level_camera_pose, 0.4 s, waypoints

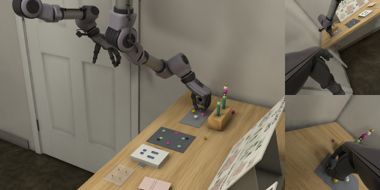R 259 680 1326, 0 100 0, 94 0 -35, 10, tips 15 29 124, 22 64 126, 5 44 74, -11 40 66, -27 38 60. L -177 563 1566, 0 100 0, -94 0 35, 96, tips 15 12 123, 26 -105 124, 5 -106 125, -16 -106 122, -40 -102 103. Base. Camera 699, 0 42 91, 100 -1 0
R565670581500600500594500465010t500500500i500500500m500500500r500500500l500500500 L456641642500600500406500535096t500500500i500500500m500500500r500500500l500500500 B500500500

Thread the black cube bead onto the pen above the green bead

R565671581500600500594500465003t500504500i500494500
